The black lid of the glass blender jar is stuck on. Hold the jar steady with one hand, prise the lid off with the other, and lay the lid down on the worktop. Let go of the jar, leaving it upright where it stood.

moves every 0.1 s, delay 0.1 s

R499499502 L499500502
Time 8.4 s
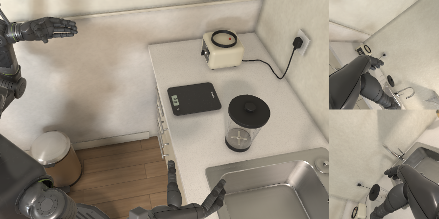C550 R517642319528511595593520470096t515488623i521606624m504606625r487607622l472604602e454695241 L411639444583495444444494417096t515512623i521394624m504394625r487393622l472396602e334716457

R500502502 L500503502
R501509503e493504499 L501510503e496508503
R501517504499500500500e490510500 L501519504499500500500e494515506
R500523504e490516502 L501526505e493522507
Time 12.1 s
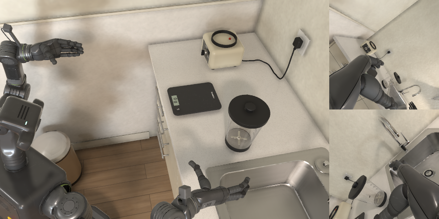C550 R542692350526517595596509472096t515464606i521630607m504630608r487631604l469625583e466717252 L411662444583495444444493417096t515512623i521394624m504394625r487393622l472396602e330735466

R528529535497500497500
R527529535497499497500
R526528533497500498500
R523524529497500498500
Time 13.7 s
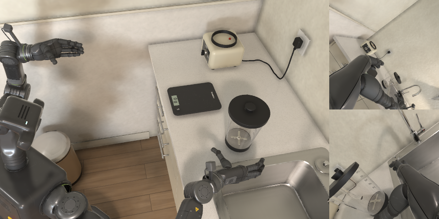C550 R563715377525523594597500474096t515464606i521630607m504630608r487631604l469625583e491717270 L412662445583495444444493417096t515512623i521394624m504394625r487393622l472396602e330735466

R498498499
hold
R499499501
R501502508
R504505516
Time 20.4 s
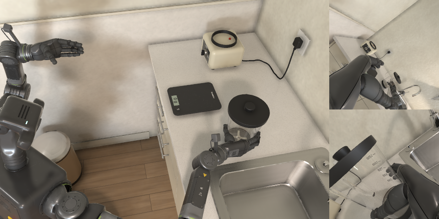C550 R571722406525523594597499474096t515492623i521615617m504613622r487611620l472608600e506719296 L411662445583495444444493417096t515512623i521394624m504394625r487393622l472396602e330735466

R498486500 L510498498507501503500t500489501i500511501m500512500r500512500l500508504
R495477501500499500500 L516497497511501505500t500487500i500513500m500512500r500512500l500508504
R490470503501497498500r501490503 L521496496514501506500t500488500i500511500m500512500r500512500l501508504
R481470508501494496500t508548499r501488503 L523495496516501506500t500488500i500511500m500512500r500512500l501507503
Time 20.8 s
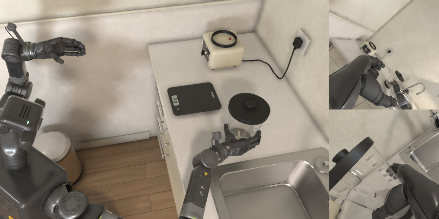C550 R571719407525524594597500474096t510492623i520615617m503613621r486612619l472608600e506719296 L417662444582504443443498418080t515501624i521406625m504405625r488405622l472403606e333731467

R474475512500491496500e501493501 L524495496516501507500t500493500i500505500m500511500r500511500l501510502
R471484515500490495500t509548499 L525496496516501507500t500494500i500505500m500505500r500505500l500505501
R470490516500489494500 L526496496516501507500i500502500m500501500r500503500l500505500
R469495517500488495500 L526496496517501507500t501483498i500509499m500503499
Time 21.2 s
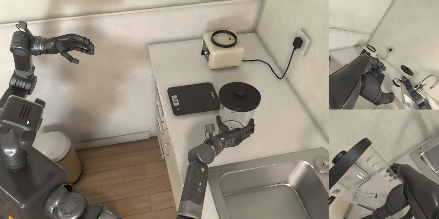C550 R562710412515523596599495486096t512492623i520615617m503613621r486611619l472608600e506717296 L428661443580526445441512420058t515490624i521416625m504418625r488418622l473414609e341721468

R469494517501489495500 L526496495517501507500t500499500i500501500m500501500l500502500
R468494517501489495500 L526496495516501507500t500488499i500507500m500505500
R467493517500488494500 L526496495516501507500t499507501i500498501m500500501
R468494516500489494500t508548499i500483506r501490503 L526496495516501507500i500499500
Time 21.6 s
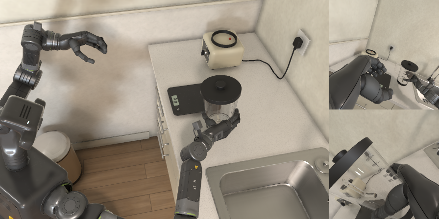C550 R548709419500522597599488503096t512492623i520615617m503613621r486611619l472608600e507717297 L441661442574548453437524426047t515482624i521421625m504420625r488419622l473416609e351710466

R469494516500489495500 L526496494517501507500m500498500
R468495517500488495500 L526496494517501507500
R469494517500489495500 L526496495517501507500
R468494517500489495500e503496510 L527496494516501507500
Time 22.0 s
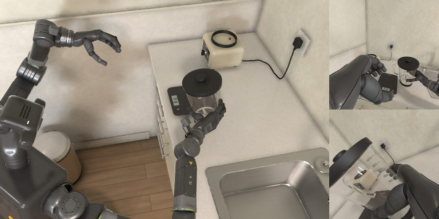C550 R535709427485524596596480520096t514492623i520615618m502613621r486611619l472608600e507717300 L453660440566567466432534434052t515487625i521420625m504419625r488419622l473416609e360700462

R468493517501489495500e503494511 L527496494516501507500
R469494516501489495500e504497514 L526497494517501507500
R470496516500489495500e504499514 L526498495517501507500
R473495515500490495500e503496512 L526497495516501506500
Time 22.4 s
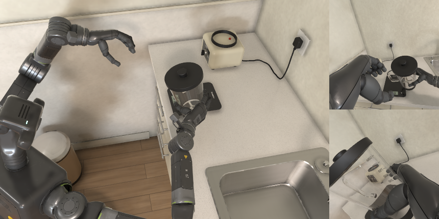C550 R521708434471525592590473535096t514491623i519615618m502613621r486610619l472608600e509716304 L465660439557580483427540445053t515487625i521420625m504419625r488419622l473416609e369689455

R475492513501491496500e503496514 L525495493516501506500
R478495510500493497500t505549499i500484505r502490503e502496511 L522498493514501506500
R482496509500494497500e502497510 L519498495512501505500
R486493507501495497500 L514496496510500503500e511488483
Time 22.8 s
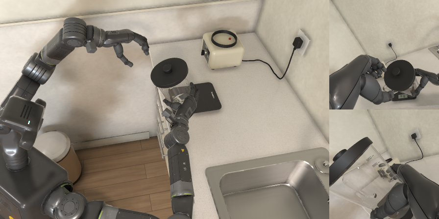C550 R510708440461528588583469547096t515491623i519615618m502612622r486610619l472608600e510715310 L476660438547588501421543456053t515487625i521420625m504419625r488419622l473416609e378681446

R489498505500497498500 L509500498507500502500e506492489
R493494503501498499500 L503497498
L499498499
hold
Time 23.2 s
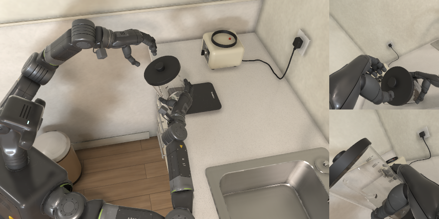C550 R506707443457529585579467551096t514491623i519614618m502612622r486610620l472608600e510713312 L481659437544589510419544462053t515487625i521420625m504419625r488419622l473416609e381677441

R499497498
Ri500485504r502489503
hold
L496498499
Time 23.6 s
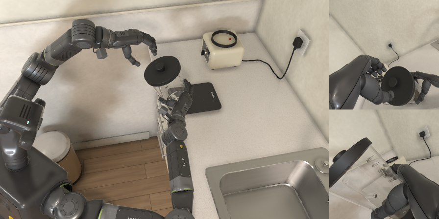C550 R506707443457529585579467551096t514491623i519614618m502612622r486610620l472608600e510713312 L482659437544589510419545462053t515487625i521420625m504419625r488419622l473416609e381677441

L495498498
hold
L497498499
hold
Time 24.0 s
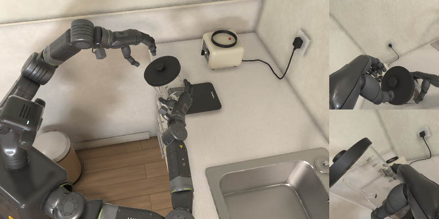C550 R506707443457529585579467551096t514491623i519614618m502612622r486610620l472608600e510713312 L481659437544589510419545462053t515487625i521420625m504419625r488419622l473416609e381677441

hold
L503504503499500500500e501500499
L509511508498500500500e500502500
R498496499 L515517514497500499500e501503501
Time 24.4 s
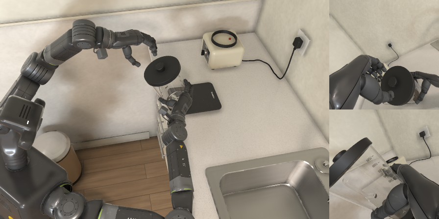C550 R506707443457529585579467551096t514491623i519614618m502612622r486610620l472608600e510713312 L483661439544589509419544461053t515487625i521420625m504419625r488419622l473416609e380677441

R498496499t504549499i500487504m503483503r501488503 L518521515497501499500e502505501
L516522512497501499500e502504501
L513522508e501501500
L508517504
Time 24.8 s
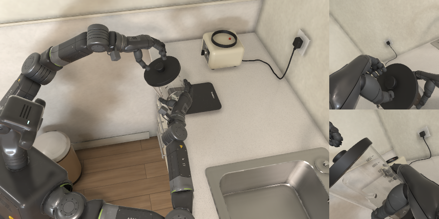C550 R506707443457529585579467551096t513491623i519614618m502612622r486610620l472608600e510713312 L490670444545589505419543460053t515487625i521420625m504419625r488419622l473416609e381678442

L504512500
L501507499
hold
hold
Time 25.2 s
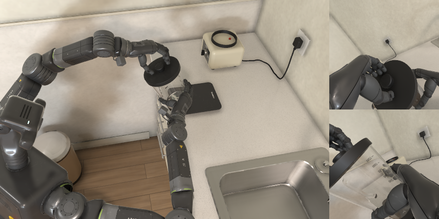C550 R506707443457529585579467551096t512491623i519614618m502612622r486610620l472608600e510713312 L493676445545589505419543460053t515487625i521420625m504419625r488419622l473416609e381679442

hold
L498499499t500494500i500506500m500506500r500506500l500505500
L498500499t500488500i500511500m500511500r500511500l500511500
Lt500487500i500512500m500512500r500512500l500511500
Rt507549499i501488504 Lt500488500i500512500m500512500r500512500l500511500
Lt500491500i500501500m500505500r500505500l500509500
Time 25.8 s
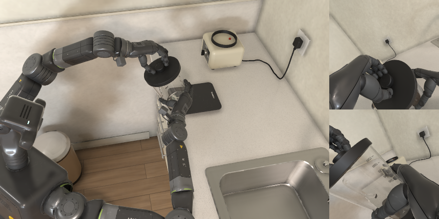C550 R506707443457529585579467551096t512491623i519614618m502612622r486610620l472608600e510713312 L493676445545589505419543460035t515478625i521429625m504429625r488428622l473426609e381679443

Lt501499499i500502499m500500499r500505500l500505500
Lt502481494i500510497m500504498r500503500l500503500
Lt504465486i499521494m500510496
Lt506454477i499527490m500514495
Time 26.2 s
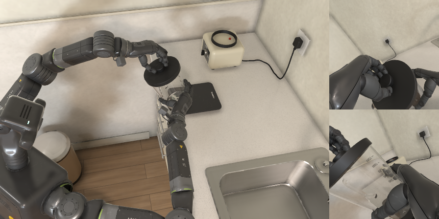C550 R506707443457529585579467551096t513491623i519614618m502612622r486610620l472608600e510713312 L493676445545589505419543460029t515475624i521430625m504431625r488436622l473434609e381679442

Lt506457479
Lt506457478i499529489m501516494r500501500l500502500
Lt505458479
Li497530489r500501500
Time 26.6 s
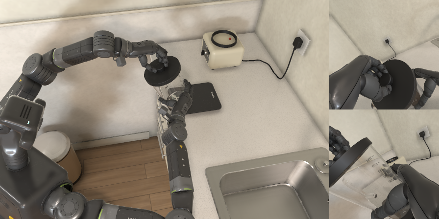C550 R506707443457529585579467551096t514491623i519614618m502612622r486610620l472608600e510713312 L493676445545589505419543460026t516472624i523430626m503432625r488437622l473435609e381679443

Lt503460480i495529489m501513495
L497496499t503461481i494528490
L496493499
L495491499t503462483i496528490
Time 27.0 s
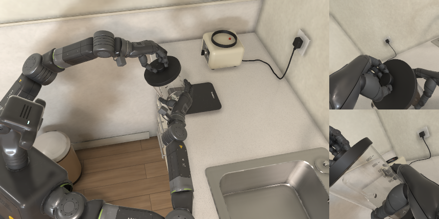C550 R506707443457529586579467551096t514491623i519614618m502612622r486610620l472608600e510714312 L493676445545589505419543460026t516472624i524430626m503433625r488438622l473436609e381679442

Rt503549498i500489503r502488504 L494489499t504463483
L493488500500500499500
L493486500t504464484i500527491m502513495
Rt499549498r500493502 L492484500
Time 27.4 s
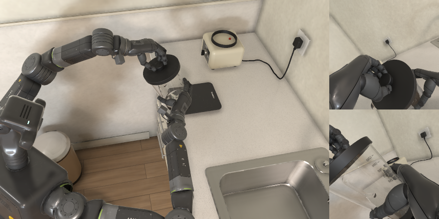C550 R505706443456529585579466552096t517491624i521615617m503612622r487610620l472608600e510713312 L492674445545589505419543460027t515472624i520429626m503432625r488438622l473436609e381678442

L491482500t503465485
L492487500t503466486
Ri501488504m503481502r502489503 Lt503467486i498526491
Rr502486504 Li498525491
